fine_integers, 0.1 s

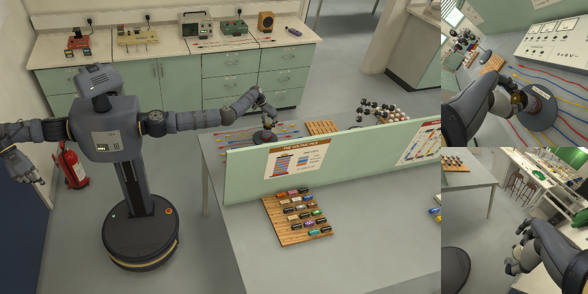R 358 -202 359, -12 17 -98, 82 57 0, 40, tips 15 9 116, 15 85 117, 7 43 74, -10 40 66, -22 39 59. L -139 843 127, 0 -1 -100, -39 -92 1, 21, tips 16 -27 125, 24 -63 125, 7 -64 125, -10 -41 57, -21 -41 51. Base. Camera 1147 358 1238, -71 11 -70, 13 99 3
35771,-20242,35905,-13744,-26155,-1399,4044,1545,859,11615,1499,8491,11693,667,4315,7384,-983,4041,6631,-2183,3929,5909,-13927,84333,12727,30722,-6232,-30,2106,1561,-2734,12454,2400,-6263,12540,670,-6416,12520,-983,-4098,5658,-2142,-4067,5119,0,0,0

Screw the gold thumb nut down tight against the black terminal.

35710,-20297,35918,-13746,-26162,-1409,4051,1539,854,11614,1459,8453,11732,667,4378,7335,-988,4053,6629,-2166,3923,5910,-14060,84376,12879,30771,-6206,-26,614,1513,-3584,12254,2350,-5864,12390,620,-6016,12370,-997,-4112,5649,-2088,-4025,5133,-3,4,1
